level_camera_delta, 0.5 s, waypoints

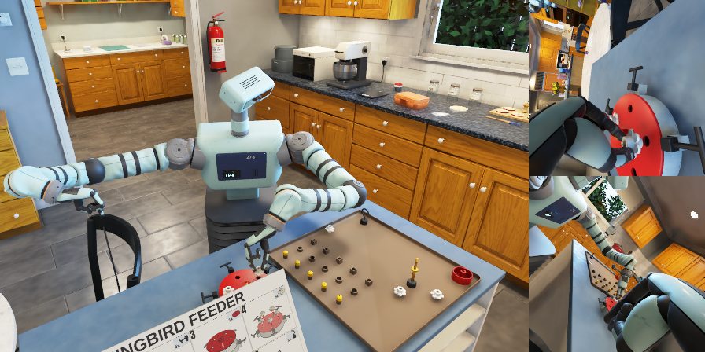R -469 551 864, 42 90 4, 90 -43 9, 0, tips 18 37 67, 15 40 105, 5 37 63. L -23 676 781, 9 88 -47, 98 0 18, 4, tips 12 -27 104, 14 -50 106, 5 -37 53. Base. Camera 752, 0 45 89, 100 1 0

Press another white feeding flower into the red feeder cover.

R500500500t501500500i500500500m500500500 L499507499500500500496t502490497i501510496m500499499 B500500500
